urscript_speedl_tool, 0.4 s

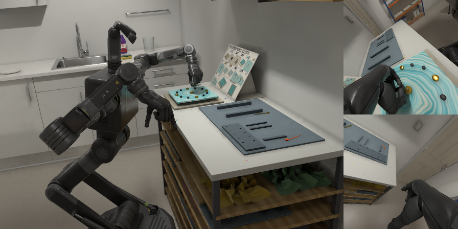R -71 459 1107, 0 100 1, 98 0 -22, 65, tips 15 -9 124, 15 99 126, 7 44 74, -10 40 66, -21 39 60. L 87 564 1931, -10 99 3, -34 -6 94, 1, tips 17 -34 106, 18 -58 108, 7 -44 67, -10 -42 59, -21 -40 54. Base. Camera 645, -3 36 93, 100 7 0

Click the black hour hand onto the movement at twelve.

speedl(in_tool([0.000, 0.000, 0.000, 0.00, 0.00, 0.00]), a=5) # right
rq_move(83) # right
set_thumb([0.000, 0.000, 0.000]) # right
set_index([0.000, 0.000, 0.000]) # right
set_middle([0.000, 0.000, 0.000]) # right
set_ring([0.000, 0.000, 0.000]) # right
set_little([0.000, 0.000, 0.000]) # right
speedl(in_tool([-0.001, 0.000, 0.023, -0.01, 0.01, 0.04]), a=5) # left
rq_move(255) # left
set_thumb([0.000, 0.000, 0.000]) # left
set_index([0.000, 0.000, 0.000]) # left
set_middle([0.000, 0.000, 0.000]) # left
set_ring([0.000, 0.000, 0.000]) # left
set_little([0.000, 0.000, 0.000]) # left
set_base([0.000, 0.000, 0.000])
